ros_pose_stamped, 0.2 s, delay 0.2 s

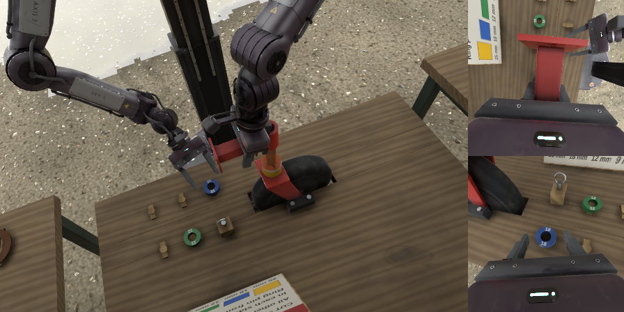R 365 -154 779, 70 20 -68, 28 -96 0, 70. L 476 -49 989, -1 -22 -97, -100 6 0, 30. Base. Camera 858 -140 1614, -53 10 -84, 38 92 -13
right_pose: {position: {x: 0.3646, y: -0.1543, z: 0.7788}, orientation: {x: -0.907, y: -0.131, z: -0.396, w: 0.056}}
right_gripper: {position: 0.0702}
left_pose: {position: {x: 0.4764, y: -0.0488, z: 0.9889}, orientation: {x: 0.681, y: -0.724, z: 0.078, w: 0.081}}
left_gripper: {position: 0.0299}
base: {forward: 0.0000, left: 0.0000, turn_left: 0.000}

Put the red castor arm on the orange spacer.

right_pose: {position: {x: 0.3648, y: -0.1541, z: 0.7788}, orientation: {x: -0.907, y: -0.131, z: -0.396, w: 0.056}}
left_pose: {position: {x: 0.4773, y: -0.0488, z: 0.9796}, orientation: {x: 0.679, y: -0.726, z: 0.080, w: 0.081}}
left_gripper: {position: 0.0000}
